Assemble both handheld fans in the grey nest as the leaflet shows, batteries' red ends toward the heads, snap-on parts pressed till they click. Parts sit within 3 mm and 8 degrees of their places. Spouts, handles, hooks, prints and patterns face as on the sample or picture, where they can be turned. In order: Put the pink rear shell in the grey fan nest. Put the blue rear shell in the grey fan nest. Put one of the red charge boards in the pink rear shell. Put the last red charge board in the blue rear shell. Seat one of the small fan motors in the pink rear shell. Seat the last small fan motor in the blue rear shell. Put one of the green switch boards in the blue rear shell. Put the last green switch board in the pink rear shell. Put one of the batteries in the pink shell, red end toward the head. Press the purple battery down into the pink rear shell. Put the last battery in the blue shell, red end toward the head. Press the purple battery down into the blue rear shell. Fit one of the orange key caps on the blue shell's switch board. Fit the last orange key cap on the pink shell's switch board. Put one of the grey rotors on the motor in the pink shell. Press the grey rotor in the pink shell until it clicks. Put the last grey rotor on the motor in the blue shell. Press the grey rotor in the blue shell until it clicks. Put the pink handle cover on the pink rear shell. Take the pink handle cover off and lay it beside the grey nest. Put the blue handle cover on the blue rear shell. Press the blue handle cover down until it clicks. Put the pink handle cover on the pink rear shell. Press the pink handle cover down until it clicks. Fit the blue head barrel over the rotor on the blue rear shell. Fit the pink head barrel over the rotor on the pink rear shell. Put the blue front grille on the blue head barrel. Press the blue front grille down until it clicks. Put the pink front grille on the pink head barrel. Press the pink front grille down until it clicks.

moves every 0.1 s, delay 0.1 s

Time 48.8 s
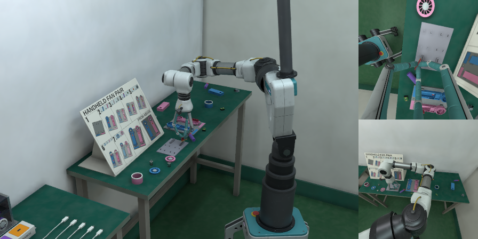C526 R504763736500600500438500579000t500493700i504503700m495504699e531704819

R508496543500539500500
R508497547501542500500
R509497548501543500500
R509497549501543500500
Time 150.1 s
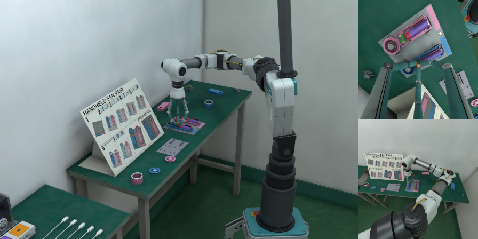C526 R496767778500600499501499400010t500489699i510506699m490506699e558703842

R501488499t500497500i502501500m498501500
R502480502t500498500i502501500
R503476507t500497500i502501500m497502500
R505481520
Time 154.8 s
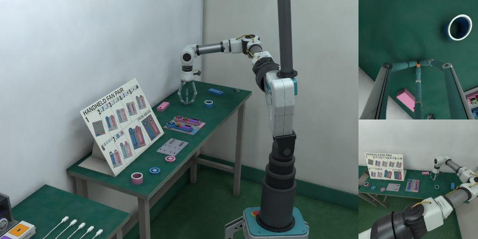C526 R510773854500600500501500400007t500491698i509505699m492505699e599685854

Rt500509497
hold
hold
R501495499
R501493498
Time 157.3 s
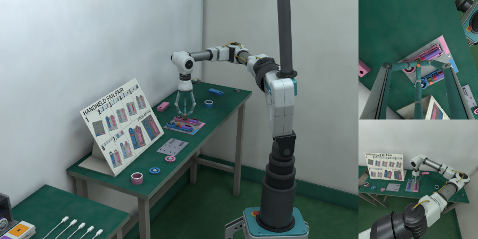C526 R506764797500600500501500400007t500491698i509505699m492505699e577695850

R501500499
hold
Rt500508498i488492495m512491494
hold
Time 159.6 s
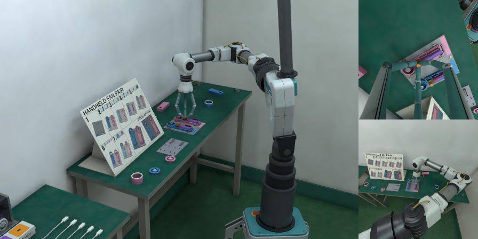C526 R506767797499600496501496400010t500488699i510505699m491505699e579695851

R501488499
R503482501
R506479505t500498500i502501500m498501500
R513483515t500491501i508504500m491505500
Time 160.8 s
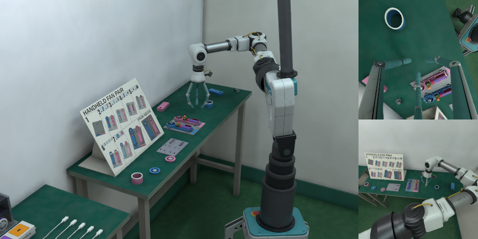C526 R526761823499600497501497400045t500471700i525514699m475514700e614678853

R543501554501500499500
R543501554e546481487
R543501553e542485486
R542501553501500500500e539488486
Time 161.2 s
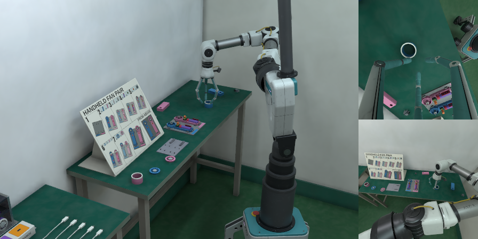C526 R540762841500600497501497400045t500471700i525514699m475514700e630671849

R542501554e535491486
R542501553e531493487
R543501554501500500500e526496488
R543501554e523497489
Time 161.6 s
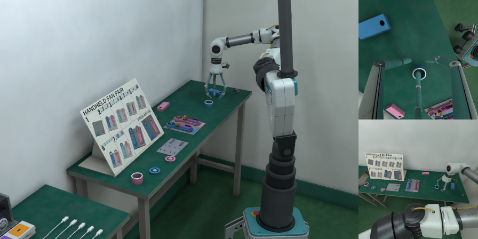C526 R554763859499600498501498400045t500471700i526514699m475514700e641668844

R542500553e519500491
R542501553502500500500e515502493
R542501553e512504495
R543501554e508505497
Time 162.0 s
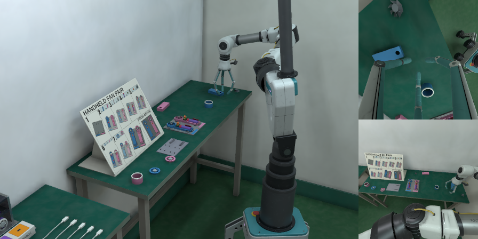C526 R567764877499600498501499400045t500471700i526514699m475514700e648668841

R542500554e506507498
R541501551e502509501
R537501547e500509502
R531501538e497509504
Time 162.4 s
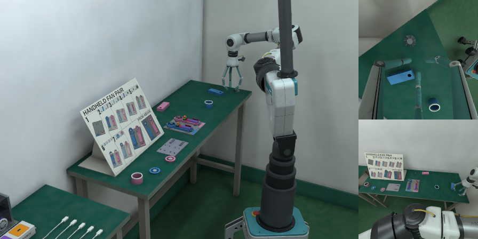C526 R581764894499600499501499400045t500471700i526514699m475514700e650670840

R523502528501500499500e496508504
R514504516
R507506507
hold
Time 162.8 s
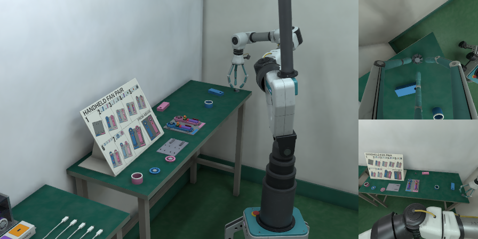C526 R588766903500600499501499400045t500471700i526514699m475514700e650671841

R501503499
R500500499
hold
hold
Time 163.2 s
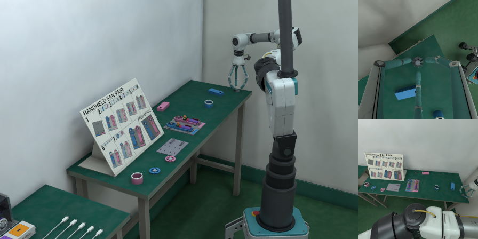C526 R588767904500600500501500400045t500471700i526514699m475514700e650671841

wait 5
R500501499
R499504499
R499510499
R499514499
R500513499
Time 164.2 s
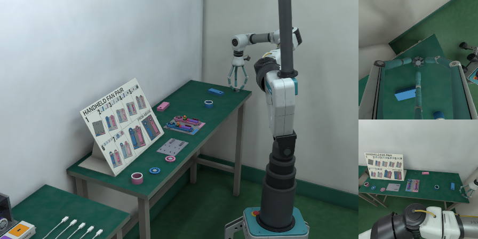C526 R588769904500600500501500400045t500471700i526514699m475514700e649672841

R500510499
hold
hold
hold
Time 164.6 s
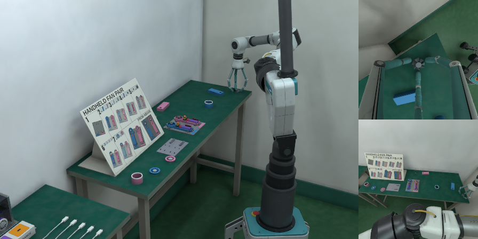C526 R588773904500600500501500400045t500471700i526514699m475514700e649673842

Rt500503500i498499500m503498500
Rt500505500i496498500m505497500
Rt500505500i496498500m505497500
Rt500505500i496498500m505497500
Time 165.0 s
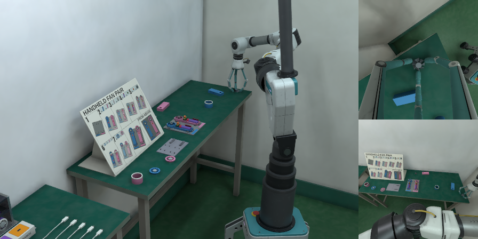C526 R588773904500600500501500400036t500476700i522513699m480512700e648673842

Rt500505500i496498500m505497500
Rt500502499i497499499m504498498
Rt500507497i491495497m510494496
Rt500512496i484491495m516490494
Rt500514496i483490494m518489494
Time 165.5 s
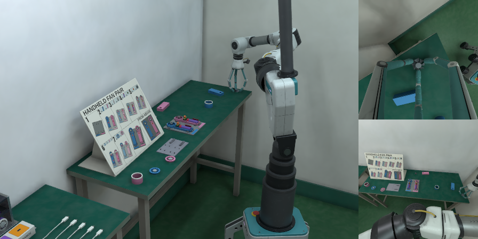C526 R588773904500600500501500400032t500478699i521512699m482511699e648673842

hold
hold
R500494498
R499488497
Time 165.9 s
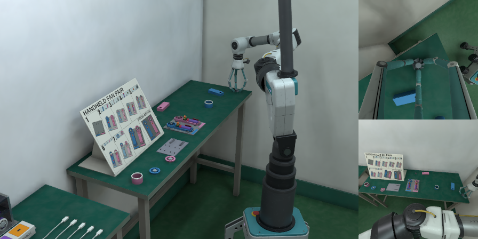C526 R588773904500600500501500400031t500478699i520512699m483511699e649673842

R495479492501499500500
R489473485501497500500e501495498
R478474474500494500500
R470480463500491500500i484490494m516488493
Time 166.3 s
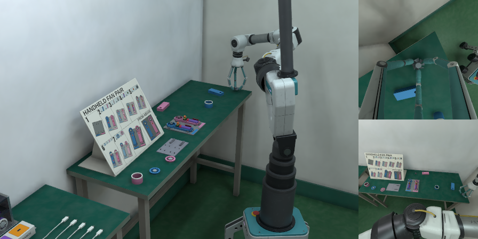C526 R585767901500600500503500400031t500478699i520512699m483511699e650670840

R461488454500489500500
R457493448500488500500
R454496445500487500500e485501508
R454497445499487500500e482504510
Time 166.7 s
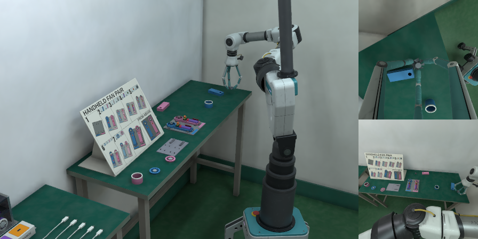C526 R573763887500600501515501401031t500478699i520512699m483511699e647668841

R453496445499487501500e478506512
R454496445499487500500e475506513
R454497444499487500500e472508514
R453497444499487500500e468510515
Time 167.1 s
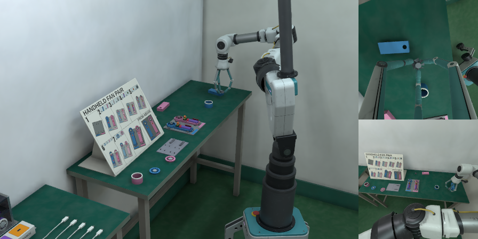C526 R557762869500600500530500404031t500478699i520512699m483511699e640669845

R453497445500487501500e464511515
R454497445500487501500e460513515
R454497444500487501500e457516515
R454497444499487500500m515488494
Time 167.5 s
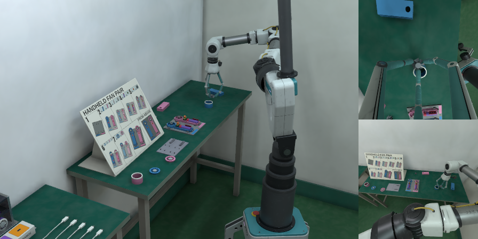C526 R542762852500600500543500410031t500478699i520512699m483511699e628673850

R454496444499487500500
R454496445500486500500
R454497444500486501500
R454497445500487501500
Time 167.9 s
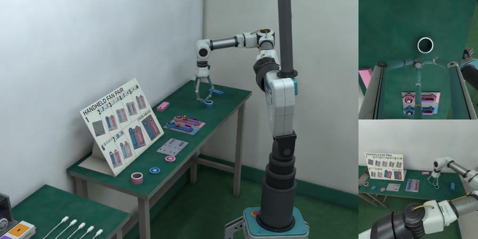C526 R528761836500600500555500416031t500478699i520512699m482510699e615678853

R454497444500487500500i485489495
R454496445500487500500
R455496446500487500500
R458497449500488501500
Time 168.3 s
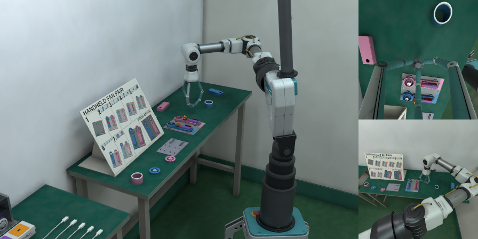C526 R511760817500600500568500427031t500478699i520511699m482510699e589690853

R465499456500490501500
R472501465500492501500
R483505478
R491507488
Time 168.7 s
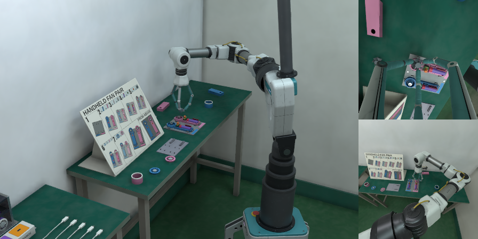C526 R499761803500600500576500435031t500478699i520511699m482510699e574696849

R497506494
R500503497500499500500
R501501499
R501501499
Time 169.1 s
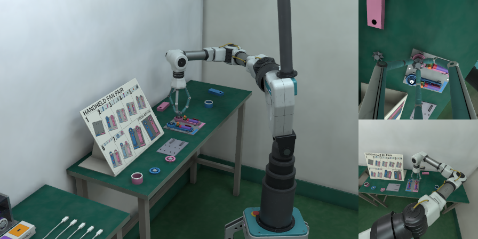C526 R497763801500600500577500436031t500478699i520511699m482510699e572697849

hold
R501500499
hold
hold
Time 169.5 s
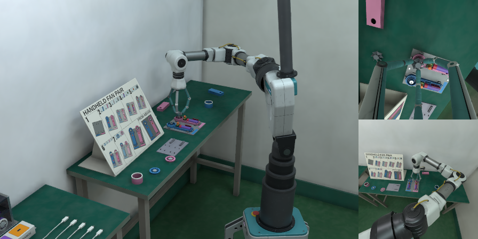C526 R497763801500600500577500436031t500478699i520511699m482510699e572697849

hold
hold
hold
R502499500
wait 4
